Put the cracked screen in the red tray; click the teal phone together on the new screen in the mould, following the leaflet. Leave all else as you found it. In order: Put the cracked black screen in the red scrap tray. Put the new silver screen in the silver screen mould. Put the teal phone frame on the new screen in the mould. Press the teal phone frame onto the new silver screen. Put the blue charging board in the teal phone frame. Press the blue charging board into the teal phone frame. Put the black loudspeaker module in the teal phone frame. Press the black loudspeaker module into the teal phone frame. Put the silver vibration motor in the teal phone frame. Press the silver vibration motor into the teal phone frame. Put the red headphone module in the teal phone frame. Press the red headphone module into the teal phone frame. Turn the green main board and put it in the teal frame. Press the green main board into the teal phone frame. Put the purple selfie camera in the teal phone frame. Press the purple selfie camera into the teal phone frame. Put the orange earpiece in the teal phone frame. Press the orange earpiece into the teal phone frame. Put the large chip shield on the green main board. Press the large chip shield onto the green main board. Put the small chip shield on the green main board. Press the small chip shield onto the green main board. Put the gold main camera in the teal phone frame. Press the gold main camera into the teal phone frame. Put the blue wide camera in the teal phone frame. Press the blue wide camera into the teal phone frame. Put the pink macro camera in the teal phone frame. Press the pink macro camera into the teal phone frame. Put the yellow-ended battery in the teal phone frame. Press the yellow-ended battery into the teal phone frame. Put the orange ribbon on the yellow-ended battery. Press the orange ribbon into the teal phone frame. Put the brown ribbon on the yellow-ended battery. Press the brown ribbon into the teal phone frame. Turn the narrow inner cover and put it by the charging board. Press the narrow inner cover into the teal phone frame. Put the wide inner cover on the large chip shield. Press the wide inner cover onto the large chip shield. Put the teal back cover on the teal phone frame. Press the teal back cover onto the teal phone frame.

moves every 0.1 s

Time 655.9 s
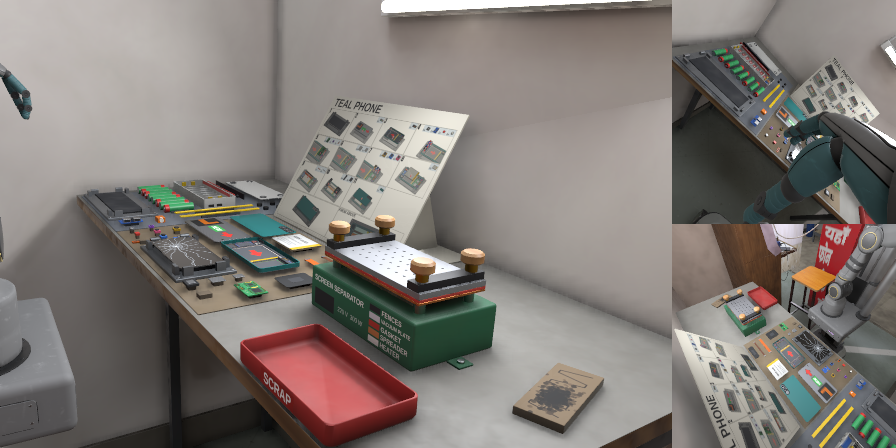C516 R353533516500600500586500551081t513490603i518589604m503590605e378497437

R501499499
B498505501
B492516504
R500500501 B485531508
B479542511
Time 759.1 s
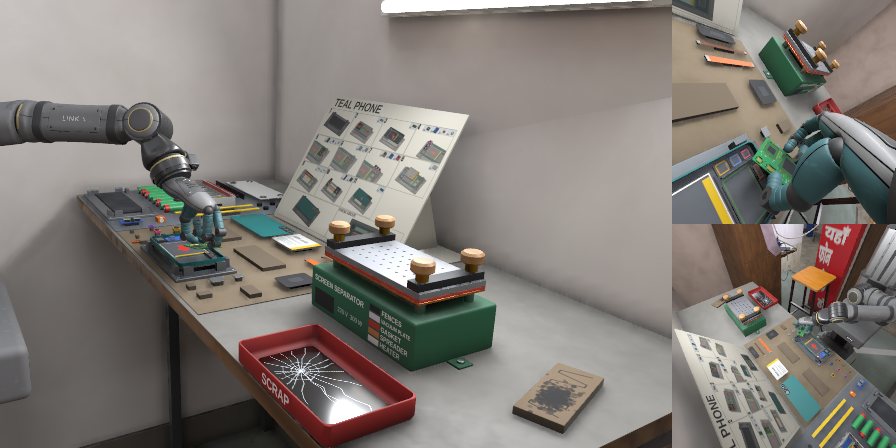C516 R448579484504600495576494436017t514518591i514559592m506537559e346538501

R486502512500524499500
R487505512500524499500
R490510509500519499500
R493514506500513499500
R497512503
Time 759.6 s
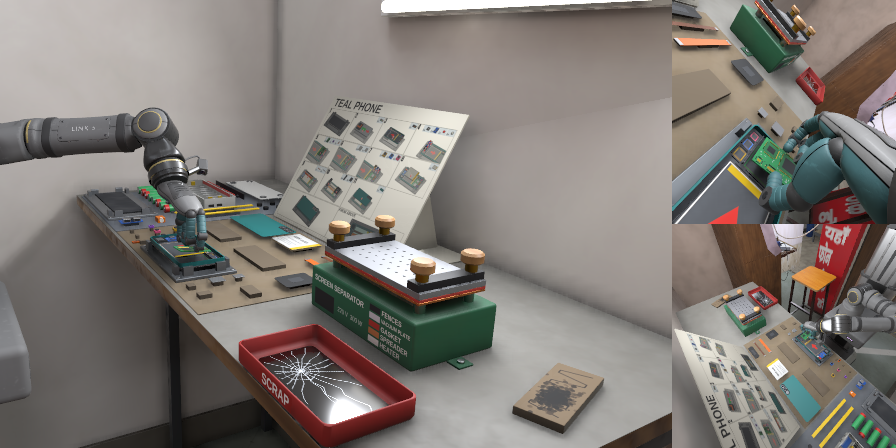C516 R443582488504600494556492417017t514518591i515559592m506537559e347547504

R499507501
hold
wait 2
R501502499501501498500
R501504499503502496500
R500505499503502494500
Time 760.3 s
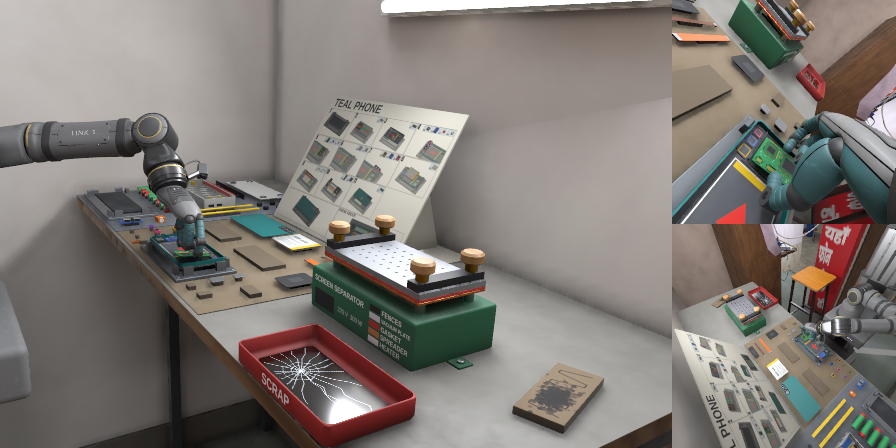C516 R443584488505600494554492416017t514518591i515559592m506537559e346548504

R500505499503502494500i500498499
R500503499502501496500t500501500i500499500
Rt500499500i500501500
Rt500498500i500502500
R501500500t500497500i500503500
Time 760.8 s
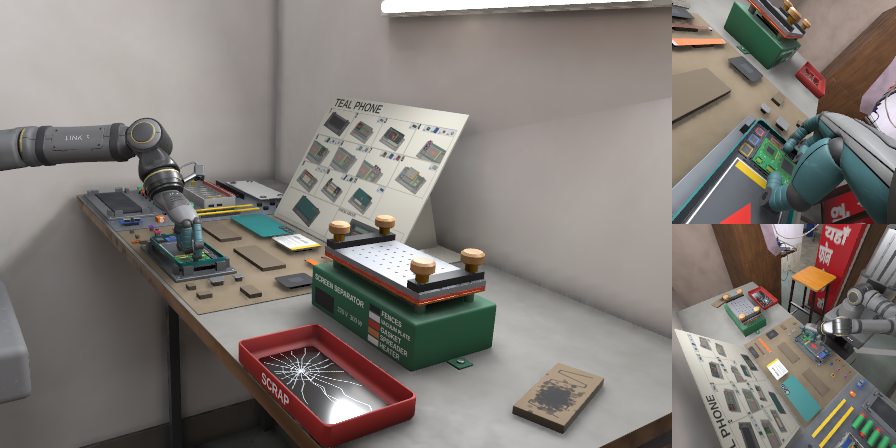C516 R443586488511599498552492415018t514517591i514560592m506537559e344550504

Ri499505500m500500501
Ri499503500m500500503
hold
R501499499
R501495499
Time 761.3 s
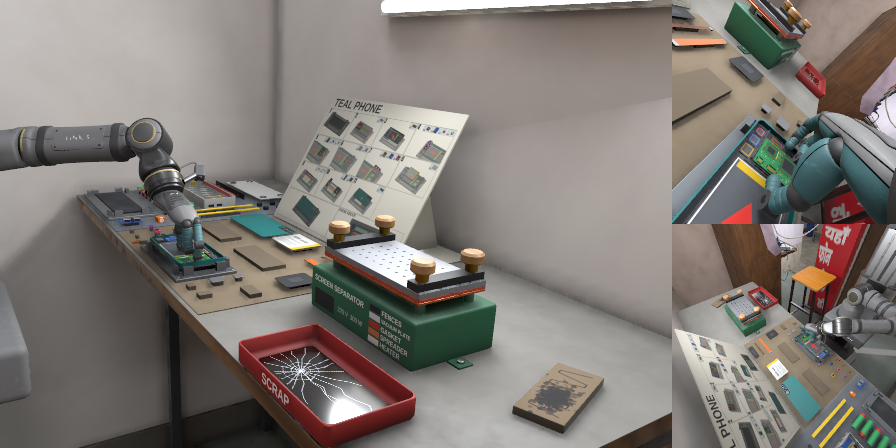C516 R443586488511599498552492415022t514515591i513563592m506536561e344550504

R501492498m500500501
R502492493497500501500
R504494487494499502500
R506497484491499503500
R506498485492499503500
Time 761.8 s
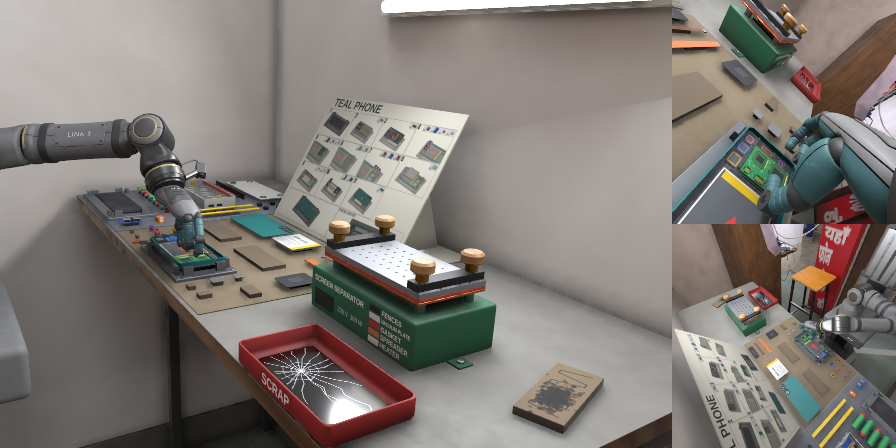C516 R444583485510599492553488416022t514515591i513563592m506536562e346549504

R504499490494500503500
hold
hold
hold
R503503501500499499500
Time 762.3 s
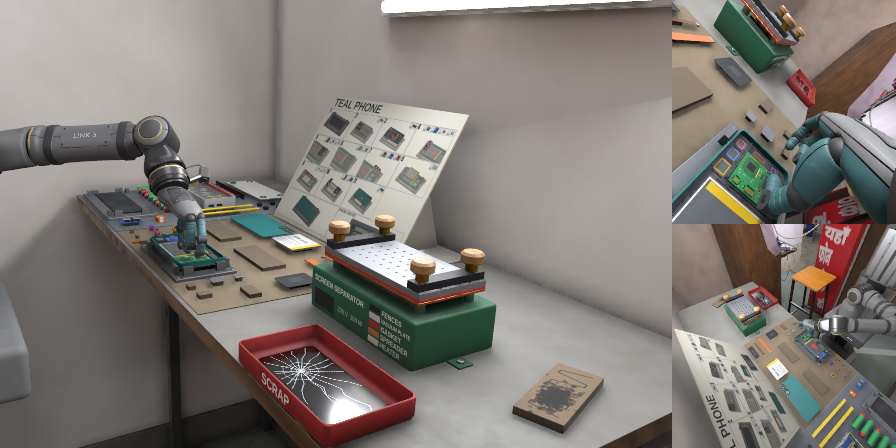C516 R445583483508599487553485416022t514515591i513563592m506536562e347550504

R505507502
R505511502e500507501
R503512501e500507501
R501510501e499507501
R501510500t500499501i500500499e499506501
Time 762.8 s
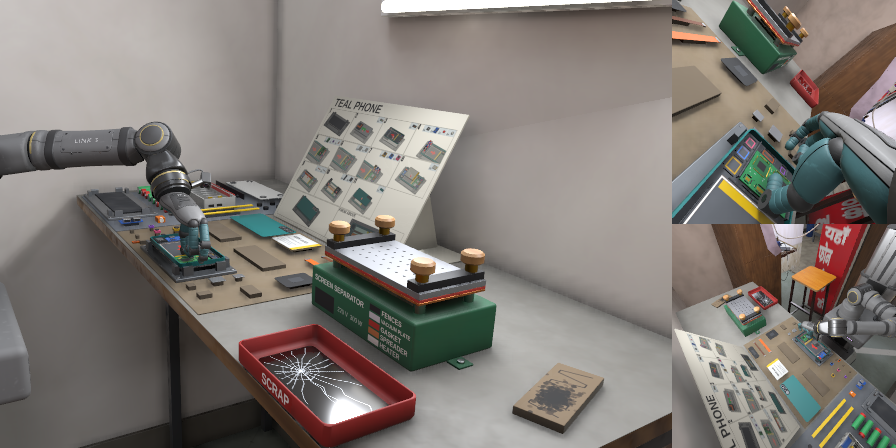C516 R446585484509599487554484417021t514516589i513563592m506536562e348551505

R501510500
R501510500
R501510499t500497502
R501510499t500496503
hold
